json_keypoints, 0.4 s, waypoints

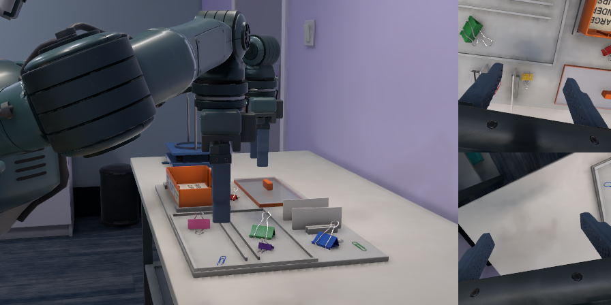R 393 -136 958, 0 0 -100, 0 100 0, 110. L 479 284 936, 0 0 -100, -8 100 0, 78. Base. Camera 377 -887 1157, 4 98 -18, 100 -4 0
{"right": {"points": [393.3, -136.6, 1078.4, 393.3, -201.3, 958.2, 393.3, -71.3, 958.5]}, "left": {"points": [479.8, 283.8, 1056.0, 475.4, 332.4, 936.0, 483.2, 235.0, 936.0]}, "base": [0.0, 0.0, 0.000]}

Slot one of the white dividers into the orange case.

{"right": {"points": [393.4, -136.6, 1078.2, 393.3, -201.3, 958.0, 393.2, -71.3, 958.4]}, "left": {"points": [553.7, 269.6, 1024.7, 550.1, 291.8, 904.8, 558.1, 248.4, 904.7]}}
